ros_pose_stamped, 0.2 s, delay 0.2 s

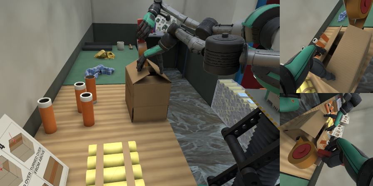R 542 -506 379, 58 2 -81, -18 98 -11, 16, tips 16 33 124, 21 64 125, 3 63 125, -12 58 122, -28 59 108. L 475 -259 270, 1 0 -100, -95 30 -1, 94, tips 15 7 124, 21 -104 125, 4 -101 126, -13 -101 122, -28 -101 104. Base. Camera 476 616 599, 5 -88 -47, -100 -7 4
right_pose: {position: {x: 0.5420, y: -0.5060, z: 0.3794}, orientation: {x: -0.102, y: 0.947, z: -0.024, w: 0.304}}
right_gripper: {position: 0.0156}
right_thumb: {thumb_x: 0.0160, thumb_y: 0.0327, thumb_z: 0.1237}
right_index: {index_x: 0.0213, index_y: 0.0642, index_z: 0.1251}
right_middle: {middle_x: 0.0035, middle_y: 0.0625, middle_z: 0.1248}
right_ring: {ring_x: -0.0123, ring_y: 0.0582, ring_z: 0.1217}
right_little: {little_x: -0.0277, little_y: 0.0587, little_z: 0.1083}
left_pose: {position: {x: 0.4752, y: -0.2593, z: 0.2703}, orientation: {x: -0.593, y: 0.805, z: -0.003, w: 0.002}}
left_gripper: {position: 0.0942}
left_thumb: {thumb_x: 0.0153, thumb_y: 0.0068, thumb_z: 0.1242}
left_index: {index_x: 0.0210, index_y: -0.1043, index_z: 0.1247}
left_middle: {middle_x: 0.0042, middle_y: -0.1007, middle_z: 0.1255}
left_ring: {ring_x: -0.0128, ring_y: -0.1007, ring_z: 0.1219}
left_little: {little_x: -0.0278, little_y: -0.1013, little_z: 0.1040}
base: {forward: 0.0000, left: 0.0000, turn_left: 0.000}

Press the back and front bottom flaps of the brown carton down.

right_pose: {position: {x: 0.5418, y: -0.5061, z: 0.3806}, orientation: {x: -0.103, y: 0.947, z: -0.026, w: 0.303}}
right_gripper: {position: 0.0007}
right_thumb: {thumb_x: 0.0162, thumb_y: 0.0707, thumb_z: 0.1037}
right_index: {index_x: 0.0196, index_y: 0.0382, index_z: 0.1140}
right_middle: {middle_x: 0.0041, middle_y: 0.0524, middle_z: 0.1206}
right_ring: {ring_x: -0.0125, ring_y: 0.0570, ring_z: 0.1207}
right_little: {little_x: -0.0277, little_y: 0.0588, little_z: 0.1083}
left_pose: {position: {x: 0.4754, y: -0.2590, z: 0.2389}, orientation: {x: -0.582, y: 0.813, z: -0.003, w: 0.002}}
left_gripper: {position: 0.0912}
left_thumb: {thumb_x: 0.0152, thumb_y: 0.0078, thumb_z: 0.1241}
left_index: {index_x: 0.0218, index_y: -0.1039, index_z: 0.1248}
left_middle: {middle_x: 0.0042, middle_y: -0.0940, middle_z: 0.1251}
left_ring: {ring_x: -0.0127, ring_y: -0.0948, ring_z: 0.1218}
left_little: {little_x: -0.0278, little_y: -0.0959, little_z: 0.1067}
base: {forward: 0.0000, left: 0.0001, turn_left: 0.000}
